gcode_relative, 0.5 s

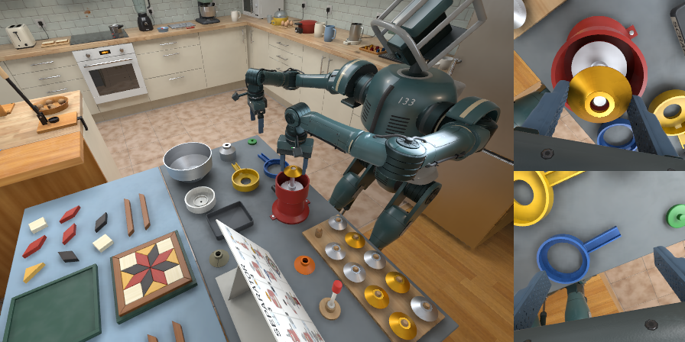R 400 -402 212, 1 0 -100, -20 -98 0, 110. L 441 -58 211, 0 -1 -100, 71 -70 1, 63. Base. Camera 863 500 779, -35 -69 -64, -88 48 -4

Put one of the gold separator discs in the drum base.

T2 G91 G1 X0.7 Y0.2 Z-52.6 A0.0 B0.0 C0.0 S53.2
